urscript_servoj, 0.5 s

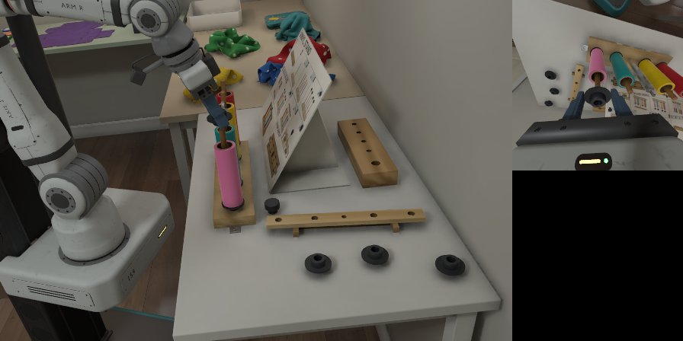R joints -7 -20 121 11 62 -35, 389 75 249, 27 20 -94, -61 79 -1, 49. Torso joints 332. Camera 734 -673 623, -30 80 -53, 95 29 -9
servoj([-0.1143, -0.3487, 2.1062, 0.1909, 1.0894, -0.6083])
rq_move(141)
set_torso([0.332])

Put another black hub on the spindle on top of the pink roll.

servoj([-0.1132, -0.3457, 2.1335, 0.2010, 1.0569, -0.6189])
rq_move(155)
